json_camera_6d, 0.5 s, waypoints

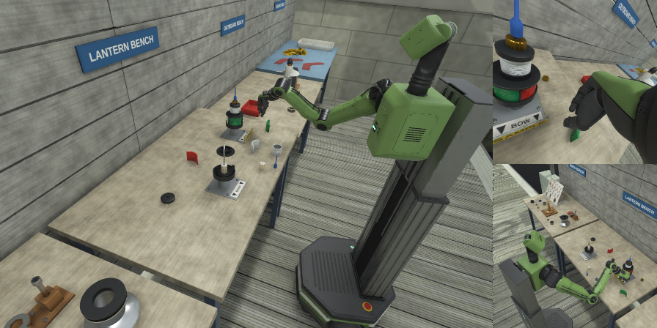R 77 -288 1486, -21 76 61, -36 -64 68, 10, tips 17 17 125, 20 42 118, 5 43 114, -10 38 59. Base. Camera 778, 5 -80 -59
{"arm": {"position": [0.077, -0.288, 1.486], "rotation": [-0.909, 0.076, -0.410, -0.360, -0.640, 0.679], "gripper": 0.010, "thumb": [0.017, 0.017, 0.125], "index": [0.020, 0.042, 0.118], "middle": [0.005, 0.043, 0.114], "ring": [-0.010, 0.038, 0.059]}, "base": [0.000, 0.000, 0.000]}

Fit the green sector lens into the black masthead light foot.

{"arm": {"position": [0.094, -0.283, 1.534], "rotation": [-0.713, 0.580, -0.394, -0.672, -0.403, 0.622], "gripper": 0.011, "thumb": [0.017, 0.017, 0.125], "index": [0.020, 0.043, 0.118], "middle": [0.005, 0.042, 0.114], "ring": [-0.010, 0.038, 0.059]}, "base": [0.000, 0.000, 0.000]}
